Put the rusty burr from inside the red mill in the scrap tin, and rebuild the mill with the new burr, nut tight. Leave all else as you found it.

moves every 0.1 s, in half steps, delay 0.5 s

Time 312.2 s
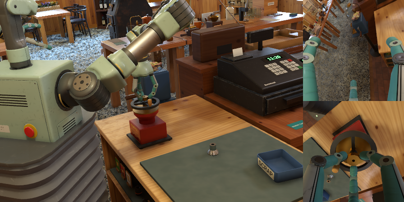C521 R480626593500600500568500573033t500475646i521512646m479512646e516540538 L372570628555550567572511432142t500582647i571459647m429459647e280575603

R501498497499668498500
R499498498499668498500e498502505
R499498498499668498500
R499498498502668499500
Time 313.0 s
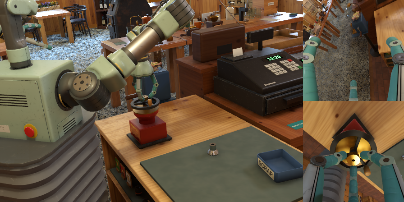C521 R481626592500600499559500419034t500475647i522513647m479512647e516539538 L372570628555550567572511432142t500582647i571459647m429459647e280575603

R501500497500664500500
R500504496500646500500
R500506496500620500500
R501506497500580500500
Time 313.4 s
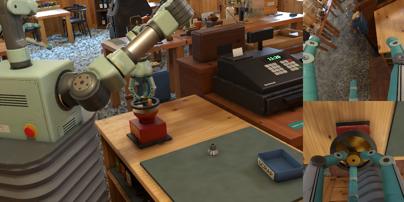C521 R480626592500600500475500403034t500475647i522513647m479512647e516539538 L372570628555550567572511432142t500582647i571459647m429459647e280575603

hold
R499500498
R499498498500506500500
hold
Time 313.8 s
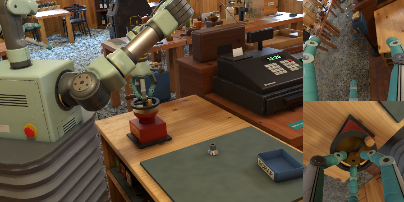C521 R481627592500600500410500456034t500475647i522513647m479512647e515538538 L372570628555550567572511432142t500582647i571459647m429459647e280575603

hold
R501498497500498500500t500505500i496497500m504498500
R501498497500494500500t500506500i495497500m505497500
R501498497500488500500t500506500i495497500m505497500
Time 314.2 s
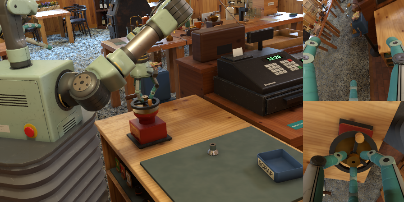C521 R481628592500600500401500488034t500475647i522513647m479512647e515538538 L372570628555550567572511432142t500582647i571459647m429459647e280575603

R500498496500482500500t500501500i495497500m505497500
R500498496500464500500t500504498i496498498m504498498e504508503
R500498496500444500500t500509496i490494495m511494495
R501498497500412500500t500514494i485491491m517492491
